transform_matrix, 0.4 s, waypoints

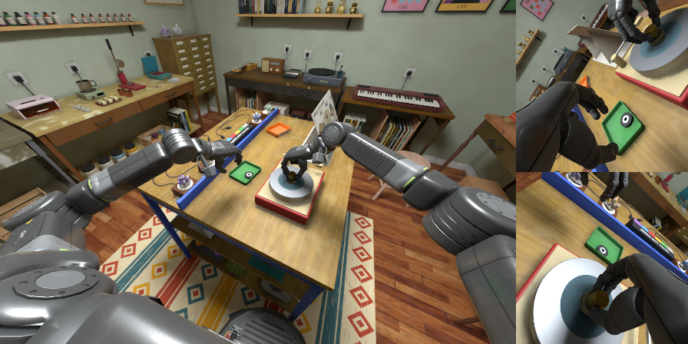R 543 69 133, 0 0 -100, 22 98 0, 21, tips 15 30 124, 24 65 125, 6 66 125, -10 41 57, -22 40 51. L 477 291 163, 31 5 -95, -83 50 -25, 44, tips 15 -17 124, 23 -77 125, 6 -76 125, -10 -40 66, -21 -39 60. Base. Camera 59 31 578, 69 25 -68, 34 -94 0
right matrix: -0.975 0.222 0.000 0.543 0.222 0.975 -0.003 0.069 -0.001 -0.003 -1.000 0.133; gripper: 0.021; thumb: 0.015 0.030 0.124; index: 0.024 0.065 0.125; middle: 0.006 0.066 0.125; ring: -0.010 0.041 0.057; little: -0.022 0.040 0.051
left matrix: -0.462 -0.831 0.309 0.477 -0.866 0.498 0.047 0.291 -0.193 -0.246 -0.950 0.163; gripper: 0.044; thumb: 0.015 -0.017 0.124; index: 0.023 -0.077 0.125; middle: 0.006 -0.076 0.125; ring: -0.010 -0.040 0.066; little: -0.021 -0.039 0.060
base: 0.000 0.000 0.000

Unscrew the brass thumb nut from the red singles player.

right matrix: -0.995 -0.095 0.004 0.544 -0.095 0.995 0.002 0.070 -0.004 0.001 -1.000 0.136; gripper: 0.006; thumb: 0.016 0.042 0.121; index: 0.023 0.059 0.123; middle: 0.006 0.059 0.123; ring: -0.011 0.043 0.055; little: -0.022 0.042 0.051
left matrix: -0.462 -0.831 0.310 0.477 -0.866 0.498 0.047 0.292 -0.193 -0.246 -0.950 0.163; index: 0.024 -0.076 0.125
